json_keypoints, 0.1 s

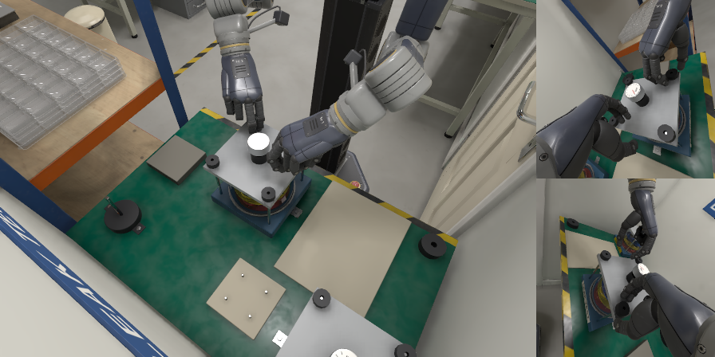R 371 -12 163, 5 5 -100, 68 73 7, 39, tips 15 20 124, 24 74 126, 6 74 125, -10 40 66, -21 39 59. L 436 139 186, 5 -6 -100, -64 76 -7, 39, tips 16 -19 124, 24 -74 125, 6 -74 125, -10 -40 64, -22 -40 58. Base. Camera 761 305 691, -44 -32 -84, -56 83 -2
{"right": {"points": [364.7, -18.0, 283.0, 350.8, -33.4, 161.2, 391.1, 9.4, 165.4], "thumb": [15.0, 19.9, 124.4], "index": [23.5, 73.6, 125.7], "middle": [6.1, 74.0, 125.2], "ring": [-9.9, 40.1, 66.0], "little": [-21.0, 39.1, 59.3]}, "left": {"points": [430.2, 145.8, 305.5, 416.9, 161.7, 183.6, 454.9, 116.5, 187.9], "thumb": [15.6, -19.5, 124.2], "index": [24.1, -73.7, 125.0], "middle": [6.3, -73.8, 125.1], "ring": [-10.0, -40.4, 64.5], "little": [-21.6, -39.6, 58.5]}, "base": [0.0, 0.0, 0.000]}

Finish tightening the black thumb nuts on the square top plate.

{"right": {"points": [365.0, -18.6, 282.2, 351.0, -34.2, 160.3, 391.7, 8.9, 164.6], "thumb": [15.3, 19.5, 124.6], "index": [23.5, 73.5, 125.7], "middle": [6.6, 74.4, 125.3], "ring": [-9.9, 40.2, 66.0], "little": [-20.8, 39.0, 59.3]}, "left": {"points": [450.1, 142.9, 305.7, 434.4, 156.7, 183.9, 478.6, 117.7, 188.1], "thumb": [15.9, -19.7, 124.3], "index": [24.1, -73.8, 125.0], "middle": [6.0, -73.9, 125.1], "ring": [-10.0, -40.4, 66.2], "little": [-21.4, -39.7, 58.5]}, "base": [0.0, 0.1, 0.000]}
